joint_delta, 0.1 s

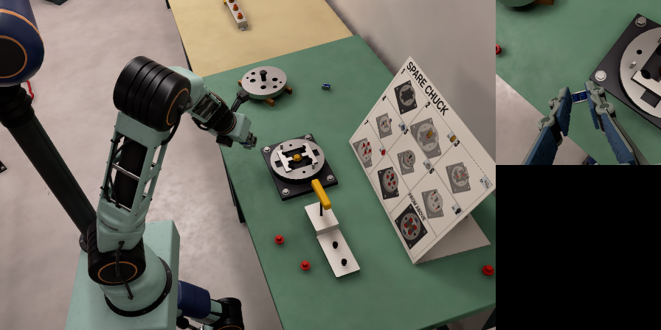R joints -11 24 52 130 104 -14 64, 290 427 80, 22 46 -86, 89 -45 -1, 23. Torso joints 330. Base. Camera 353 -500 1015, -5 66 -75, 99 -6 -12

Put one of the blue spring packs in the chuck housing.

R465473466504488477608478
